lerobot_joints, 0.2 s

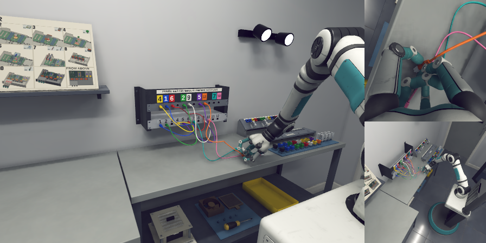R joints 33 50 92 58 49 -59, 649 -196 880, 43 48 -76, 89 -39 25, 22, tips 0 -19 132, -14 5 115, 11 16 133, -11 16 133, 21 8 90. Torso joints 703. Base. Camera -26 448 1308, 88 -40 -27, -41 -91 2
{"j1.pos": 33.4, "j2.pos": 49.9, "j3.pos": 92.0, "j4.pos": 58.0, "j5.pos": 48.8, "j6.pos": -58.6, "grip.pos": 14, "thumb_x.pos": 0.0, "thumb_y.pos": -19.1, "thumb_z.pos": 132.4, "index_x.pos": -13.9, "index_y.pos": 4.6, "index_z.pos": 114.9, "middle_x.pos": 11.3, "middle_y.pos": 15.7, "middle_z.pos": 132.5, "ring_x.pos": -11.1, "ring_y.pos": 15.7, "ring_z.pos": 132.6, "little_x.pos": 20.7, "little_y.pos": 7.5, "little_z.pos": 89.7, "t1.pos": 703.0, "forward.pos": 0.0, "left.pos": 0.0, "turn_left.pos": 0.0}

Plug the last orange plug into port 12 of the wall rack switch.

{"j1.pos": 33.4, "j2.pos": 49.9, "j3.pos": 92.1, "j4.pos": 58.2, "j5.pos": 48.7, "j6.pos": -58.7, "grip.pos": 14, "thumb_x.pos": 0.0, "thumb_y.pos": -19.1, "thumb_z.pos": 133.3, "index_x.pos": -19.2, "index_y.pos": 5.8, "index_z.pos": 106.6, "middle_x.pos": 11.2, "middle_y.pos": 15.4, "middle_z.pos": 132.3, "ring_x.pos": -11.6, "ring_y.pos": 15.0, "ring_z.pos": 132.5, "little_x.pos": 20.2, "little_y.pos": 6.9, "little_z.pos": 93.5, "t1.pos": 703.0, "forward.pos": 0.1, "left.pos": 0.0, "turn_left.pos": 0.0}
